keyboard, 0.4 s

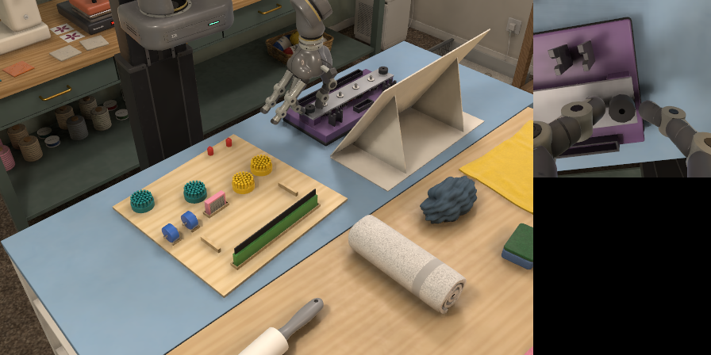R 82 863 1345, 0 100 0, -88 0 -48, 34, tips 0 -29 176, 30 124 157, 0 27 178, -30 122 159. Base. Camera 1808, -3 64 77, 100 4 0

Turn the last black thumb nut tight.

> q41 x2 thumb 0 4 0 middle 0 -3 0
